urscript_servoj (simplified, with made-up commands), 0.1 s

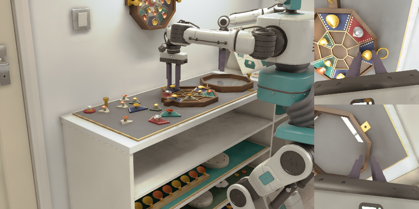R joints 103 35 -112 71 105 -79 -16, 569 -263 74, 0 0 -100, 75 -66 0, 27. L joints 94 20 -101 66 97 -83 146, 571 130 53, 0 0 -100, 98 19 0, 33. Torso joints 257. Base. Camera -614 1419 550, 67 -67 -32, -71 -71 -1
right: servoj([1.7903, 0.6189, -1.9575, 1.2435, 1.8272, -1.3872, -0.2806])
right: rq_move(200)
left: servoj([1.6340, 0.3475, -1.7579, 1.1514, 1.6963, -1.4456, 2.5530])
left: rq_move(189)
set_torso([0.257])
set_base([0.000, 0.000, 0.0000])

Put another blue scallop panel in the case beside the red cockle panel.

left: servoj([1.6258, 0.3471, -1.7597, 1.1514, 1.6909, -1.4381, 2.5541])
left: rq_move(159)
set_base([0.000, 0.000, -0.0002])
